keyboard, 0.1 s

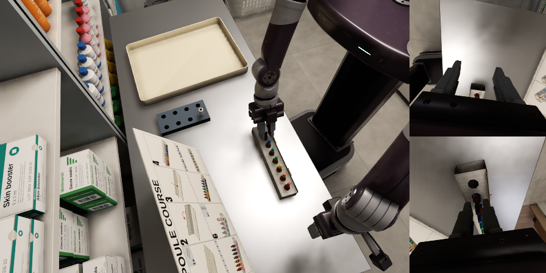R 137 727 403, 8 94 -34, 97 1 26, 21. L 242 673 99, 0 100 -1, -97 0 -25, 62. Base. Camera 794, -8 87 48, 100 9 0

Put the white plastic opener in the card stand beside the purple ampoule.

R> a9 r16 w8
